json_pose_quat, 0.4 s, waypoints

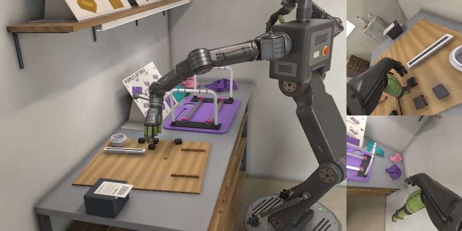R 353 -344 411, -1 0 -100, 100 -1 -1, 96, tips 15 -12 123, 21 106 124, 4 106 125, -13 107 122, -28 104 102. L 392 617 63, 0 0 -100, 55 -83 0, 34, tips 15 -23 124, 23 -72 125, 6 -71 125, -10 -40 65, -21 -39 59. Base. Camera -748 1549 742, 68 -64 -36, -70 -71 -5
{"right": {"position": [0.353, -0.344, 0.411], "rotation": [0.002, -0.709, -0.705, 0.003], "gripper": 0.096, "thumb": [0.015, -0.012, 0.123], "index": [0.021, 0.106, 0.124], "middle": [0.004, 0.106, 0.125], "ring": [-0.013, 0.107, 0.122], "little": [-0.028, 0.104, 0.102]}, "left": {"position": [0.392, 0.617, 0.063], "rotation": [0.002, 0.958, 0.287, 0.001], "gripper": 0.034, "thumb": [0.015, -0.023, 0.124], "index": [0.023, -0.072, 0.125], "middle": [0.006, -0.071, 0.125], "ring": [-0.010, -0.040, 0.065], "little": [-0.021, -0.039, 0.059]}, "base": [0.000, 0.000, 0.000]}

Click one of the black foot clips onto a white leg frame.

{"right": {"rotation": [0.002, -0.709, -0.705, 0.002]}, "left": {"position": [0.392, 0.616, 0.060], "rotation": [0.001, 0.958, 0.287, 0.002], "gripper": 0.038, "thumb": [0.015, -0.020, 0.124], "index": [0.024, -0.073, 0.125], "middle": [0.006, -0.074, 0.125], "ring": [-0.010, -0.039, 0.066], "little": [-0.021, -0.039, 0.060]}}
